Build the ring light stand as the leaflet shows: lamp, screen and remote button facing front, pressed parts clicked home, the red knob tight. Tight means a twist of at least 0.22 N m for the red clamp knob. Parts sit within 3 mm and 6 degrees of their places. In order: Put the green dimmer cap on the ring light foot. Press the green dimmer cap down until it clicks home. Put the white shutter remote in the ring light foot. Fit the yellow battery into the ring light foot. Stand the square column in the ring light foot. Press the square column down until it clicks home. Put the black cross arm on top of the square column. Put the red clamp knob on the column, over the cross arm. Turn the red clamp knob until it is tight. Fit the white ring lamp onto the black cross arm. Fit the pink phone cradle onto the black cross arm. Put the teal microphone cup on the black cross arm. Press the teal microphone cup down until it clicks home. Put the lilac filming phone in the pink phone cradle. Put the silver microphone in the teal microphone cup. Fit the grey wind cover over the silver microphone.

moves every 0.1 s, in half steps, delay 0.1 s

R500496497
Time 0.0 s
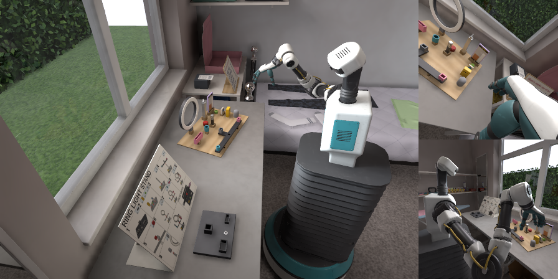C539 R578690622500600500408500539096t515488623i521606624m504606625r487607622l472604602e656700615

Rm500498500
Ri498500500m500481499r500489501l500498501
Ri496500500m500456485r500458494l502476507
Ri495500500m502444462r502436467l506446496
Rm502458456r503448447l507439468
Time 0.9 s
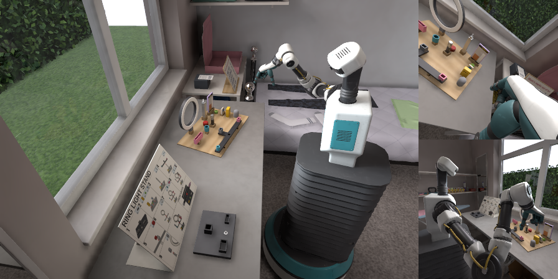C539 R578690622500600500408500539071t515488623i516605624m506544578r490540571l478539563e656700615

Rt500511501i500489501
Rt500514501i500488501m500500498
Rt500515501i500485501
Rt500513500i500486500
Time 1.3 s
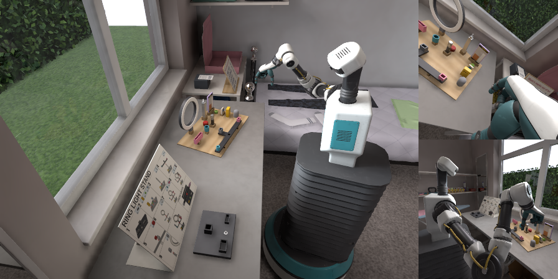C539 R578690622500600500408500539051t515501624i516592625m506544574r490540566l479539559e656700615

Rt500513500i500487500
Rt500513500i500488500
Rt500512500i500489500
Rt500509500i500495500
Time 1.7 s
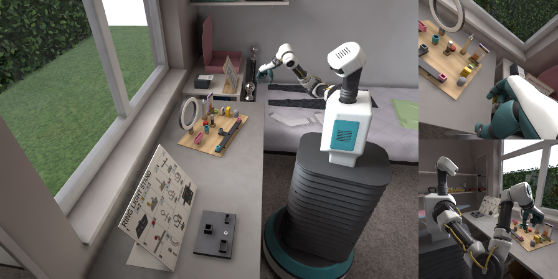C539 R578690622500600500408500539031t515515624i516578625m506544574r490540566l479539559e656700615

Rt500502500i499496500
Rt500502500
Rt500504499i500494499
Rt501519496i502481495m500500497r500500497l500501498
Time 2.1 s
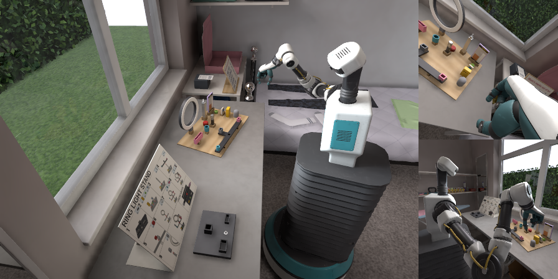C539 R578690622500600500408500539022t515520624i515573625m506543574r490540566l479539559e656700615

Rt500507499i501493499m500500499r500500499l500500499
Rt499496501i499505501m500500501r500500501l500500501
Rt499490502r500500501
hold
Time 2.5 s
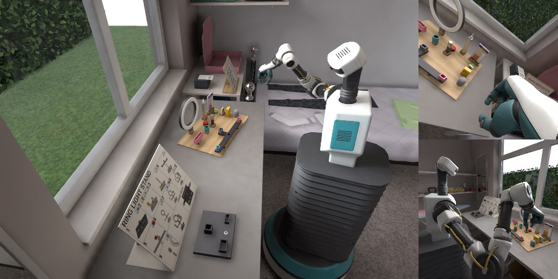C539 R578690622500600500408500539013t515527624i516567625m506543574r490540566l479539559e656700615

hold
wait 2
R499492494
hold
R499494494
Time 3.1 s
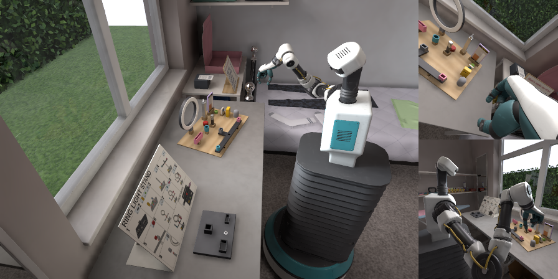C539 R578689622500600500408500539020t515522624i515571625m506543574r490540566l479539560e655700615

hold
hold
hold
B499498504
B496495513
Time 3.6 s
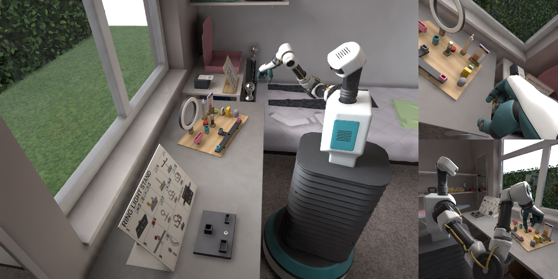C539 R578689622500600500408500539020t515522624i515571625m506543574r490540566l479539560e655700615

B493490524
B491486535
B488482545
B486478553
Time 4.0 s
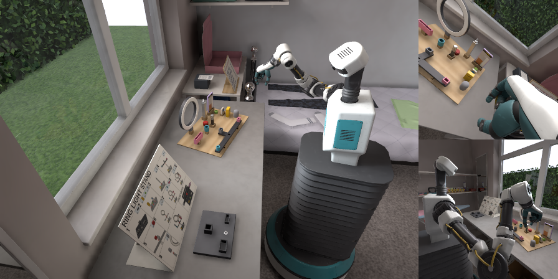C539 R573689619500600500405500532020t515522624i515571625m506543574r490540566l479539560e651699618

B484475561
B483472568
B482470572
B481468576
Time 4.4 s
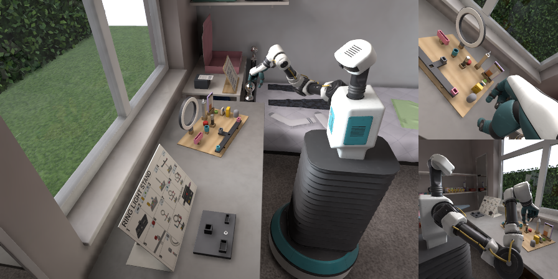C539 R562689611500600500401500515020t515522624i515571625m506543574r490540566l479539560e638700624

B480468577
B480468578
B481468577
B482469575
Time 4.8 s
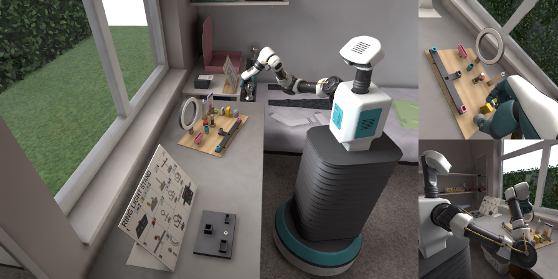C539 R548689596500600500401500488020t515522624i515571625m506543574r490540566l479539560e615700628

B482471570
B483473565
B485476557
B487480550
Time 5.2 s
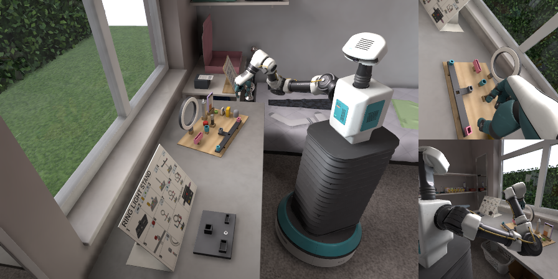C539 R541689584500600500405500470020t515522624i515571625m506543574r490540566l479539560e603700628

B489484541
B492488531
B495492520
B498496509
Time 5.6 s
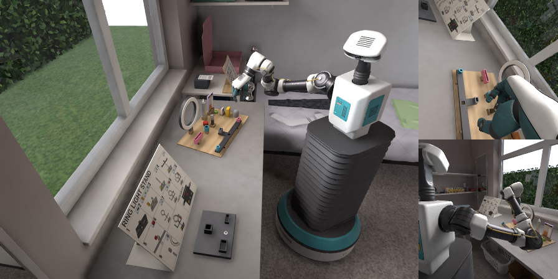C539 R537689575500600500409500458020t515522624i515571625m506543574r490540566l479539560e593700626

hold
hold
hold
hold
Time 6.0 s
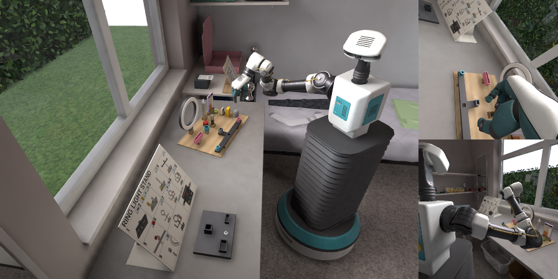C539 R537689573500600500410500456020t515522624i515571625m506543574r490540566l479539560e592700626

hold
R487494511500494503500
R471496523504488505500
R457502538505482506500
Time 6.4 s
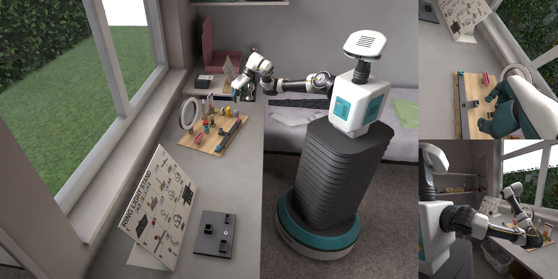C539 R535689574500600500411500455020t515522624i515571625m506543574r490540566l479539560e593699628

R448514544507478507500
R441530551507474510500
R437544553506472512500
R439554554506470512500
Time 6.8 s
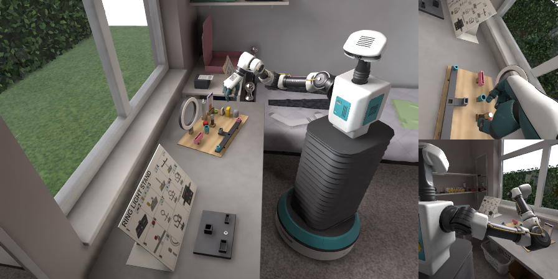C539 R522695586493600505421498439020t515522624i515571625m506543574r490540566l479539560e599692637

R443558552507470510500
R442556557509470511500
R447552560508470513500
R461552571508470513500
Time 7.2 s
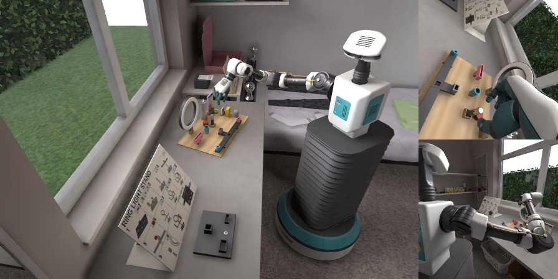C539 R509707598484598508437496423020t515522624i515571625m506543574r490540566l479539560e599695635

R479550581509470511500
R492552586511470513500
R499556580509470511500
R502560576509472511500
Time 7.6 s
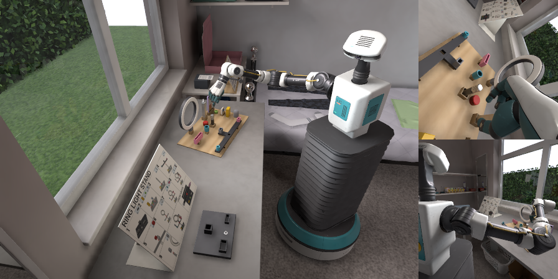C539 R503720616474596509456497410020t515522624i515571625m506543574r490540566l479539560e602691640

R504560567507474510500
R505552555506476509500
R505544541505480506500
R505534531505486506500
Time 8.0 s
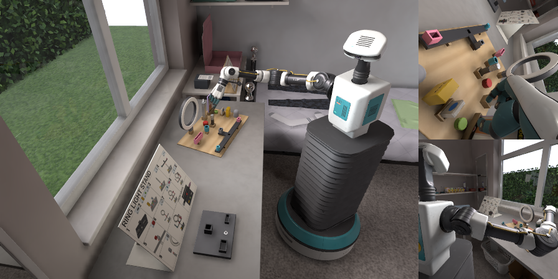C539 R503732629466594507474498404020t515522624i515571625m506543574r490540566l479539560e601693639

R506524522505490504500
R506510512503494502500
hold
hold
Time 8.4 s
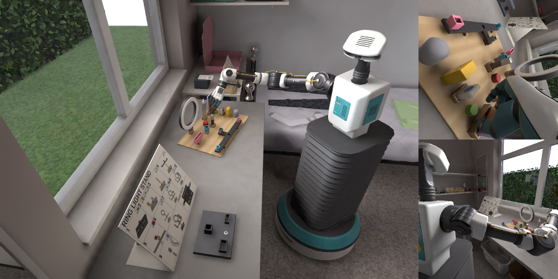C539 R503737634463593507480500402020t515522624i515571625m506543574r490540566l479539560e601694637

hold
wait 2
R506496499
hold
hold
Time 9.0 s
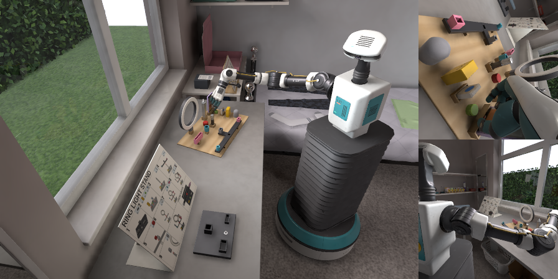C539 R503737634463593508480500402020t515522624i515571625m506543574r490540566l479539560e601694637

hold
R508506499
R510516500500502500500
R510522500
R507522500
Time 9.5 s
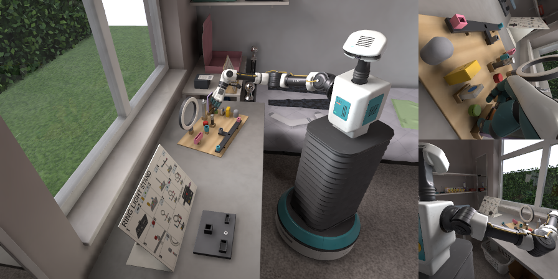C539 R504740634464593508480500402020t515522624i515571625m506543574r490540566l479539560e602695638

R506520499
R504514498
R504506498
hold
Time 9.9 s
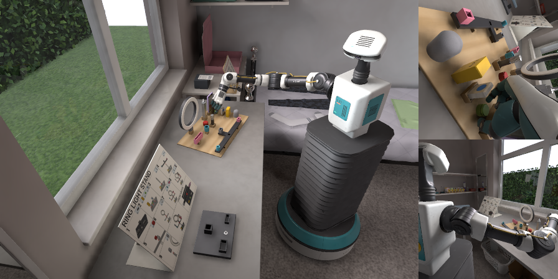C539 R504745634464593508479500402020t515522624i515571625m506543574r490540566l479539560e602697638

hold
Rt500505500i500496500
hold
Rt500505500i500496500
Rt500504500i500496500
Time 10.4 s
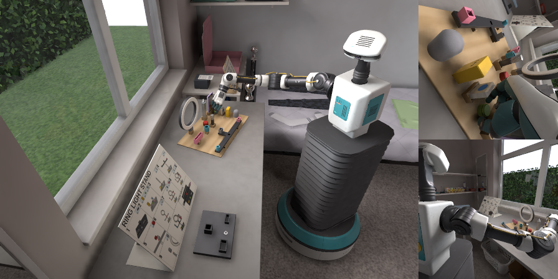C539 R504745634464593508479500402015t515525624i515569625m506543574r490540566l479539560e602697638

Rt500504500i500496500
Rt500504500i500496500
Rt500504500i500495500
Rt501505499i501494499m500500499l500500499
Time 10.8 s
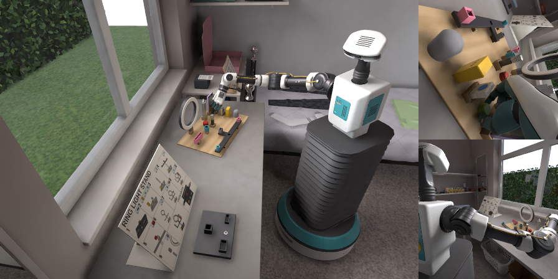C539 R504745634464593508479500402010t515530625i515565626m506543574r490540566l479539560e602697638

Rt502512496i502488496m500500497r500500497l500500497
Rt502518494i503482494l501500497
Ri502484494m500500497r500500497
Rt501518494i502483494m500500497r500500497l501501497
Rm500500497
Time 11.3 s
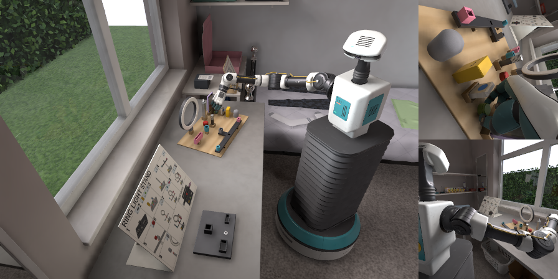C539 R504745634464593508479500402007t515531624i516564625m506544571r490540563l479539557e602697638

Rm500500497r500500497
Rt502518494m500500497r500501497l500500498
R504494498
R505484496m500500497r500501497l500500498
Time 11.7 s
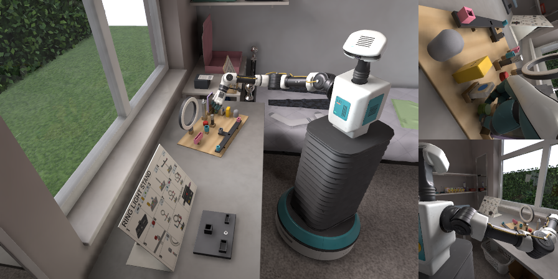C539 R504745634464593508479500402007t515531624i515563625m506544567r490540560l479540554e602697638

R504474491
R504470478
R503472462500498500500m500501498r500501499l500501499
R503468445500496500500
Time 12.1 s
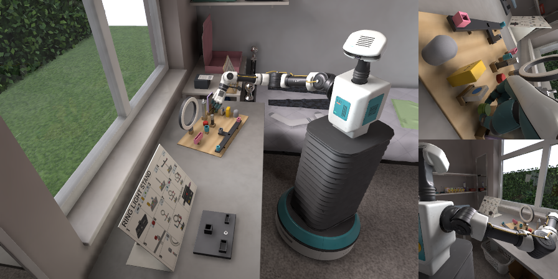C539 R504741632463593508479500402007t515531624i515563625m506544565r490541557l479540552e603695639

R503462431500496503500
R509460415500494503500r499501499l500501499
R516462406500494500500
R520472401498494499500
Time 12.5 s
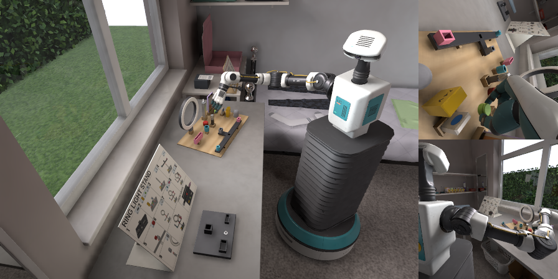C539 R504734617462592507483500402008t515531624i515563625m506545563r490542556l478541551e603695640

R518480400
R507484404499496502500
R497484409499494502500
R490484421
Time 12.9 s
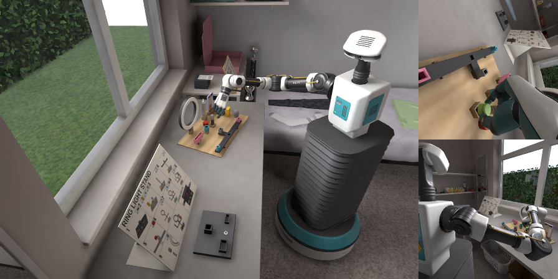C539 R507730596462592505486500401008t515531624i515563625m506545563r489543556l478542551e602702635

R491486434498498499500
R494486451498498499500
R497488466500498500500
R500492480
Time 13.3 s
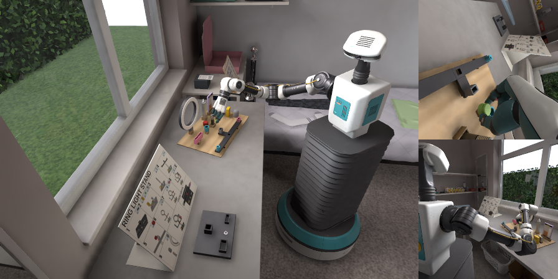C539 R505728582463593504488499401008t515531624i515563625m506545563r489543556l478542551e595711621

hold
R503496500
hold
hold
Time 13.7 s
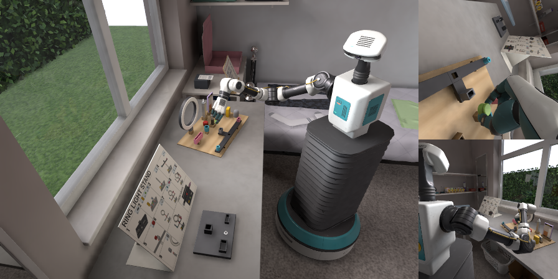C539 R504727580463593504489499401008t515531624i515563625m506545563r489543556l478542551e594712618

hold
hold
R503498500
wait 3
B503501503
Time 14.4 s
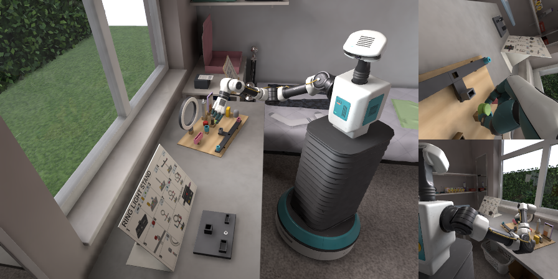C539 R504728580463593504489499401008t515531624i515563625m506545563r489543556l478542551e594712618

B510505513
R500496497 B520511526
B530516537
B537520545
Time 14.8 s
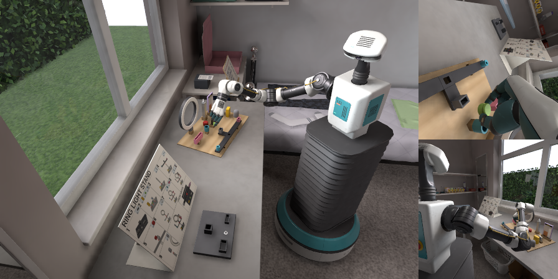C539 R501727570462593501493499400008t515531624i515563625m506545563r489543556l478542551e588712611

B540522550
B538522549
B535520546
B529516538
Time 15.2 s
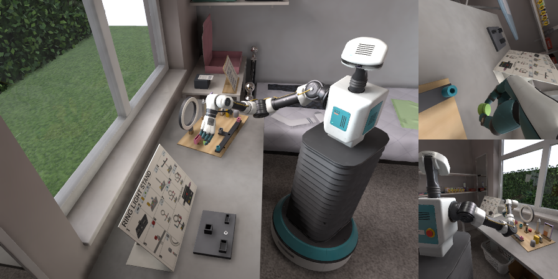C539 R487728526463593497507499400008t515531624i515563625m506545563r489543556l478542551e568712581

B521511526
B510505513
hold
hold
